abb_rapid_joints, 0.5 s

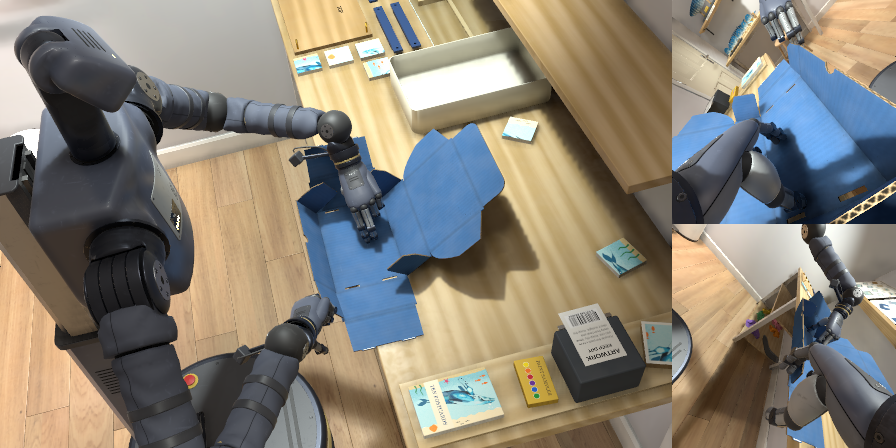R joints 5 58 -48 132 45 -39 -32, 319 -110 807, 31 11 -94, 10 98 14, 59, tips 15 9 125, 24 84 126, 6 84 125, -10 40 66, -21 39 60. L joints 23 41 -37 102 72 -67 -58, 465 156 797, 15 -1 -99, -6 100 -2, 85, tips 15 3 124, 24 -97 126, 6 -97 125, -10 -40 66, -21 -38 59. Torso joints 702. Base. Camera 350 -924 2030, 3 66 -75, 97 -19 -13
T_ROB_R: MoveAbsJ [4.7,57.6,-48.0,132.4,45.4,-38.7,-32.3], vmax, fine, tool0;
T_ROB_R: g_MoveTo 59.4;
T_ROB_R: Set_thumb [15.3,9.5,124.6];
T_ROB_R: Set_index [23.5,83.7,125.7];
T_ROB_R: Set_middle [6.5,84.2,125.0];
T_ROB_R: Set_ring [-9.9,40.3,66.1];
T_ROB_R: Set_little [-21.3,39.2,59.5];
T_ROB_L: MoveAbsJ [23.3,40.8,-36.9,101.9,72.4,-66.5,-58.1], vmax, fine, tool0;
T_ROB_L: g_MoveTo 85.1;
T_ROB_L: Set_thumb [14.9,3.5,124.1];
T_ROB_L: Set_index [23.7,-96.6,125.8];
T_ROB_L: Set_middle [6.2,-96.7,125.1];
T_ROB_L: Set_ring [-9.9,-39.9,65.8];
T_ROB_L: Set_little [-21.4,-38.5,59.3];
Set_torso [701.6];
Set_base [0.0,0.0,0.0];

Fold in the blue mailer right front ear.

T_ROB_R: MoveAbsJ [19.5,51.5,-49.5,124.3,61.0,-48.8,-35.5], vmax, fine, tool0;
T_ROB_R: g_MoveTo 60.3;
T_ROB_R: Set_thumb [15.4,8.8,124.5];
T_ROB_R: Set_index [23.4,83.9,125.7];
T_ROB_R: Set_middle [6.4,84.5,125.1];
T_ROB_R: Set_ring [-9.9,40.5,66.2];
T_ROB_R: Set_little [-21.1,39.2,59.8];
T_ROB_L: MoveAbsJ [22.9,40.1,-37.7,100.2,71.8,-66.0,-59.0], vmax, fine, tool0;
T_ROB_L: g_MoveTo 81.9;
T_ROB_L: Set_thumb [17.9,-1.5,126.1];
T_ROB_L: Set_index [25.7,-99.3,125.0];
T_ROB_L: Set_middle [6.1,-96.9,125.1];
T_ROB_L: Set_ring [-10.0,-40.0,65.6];
T_ROB_L: Set_little [-21.2,-38.5,59.3];
Set_torso [700.6];
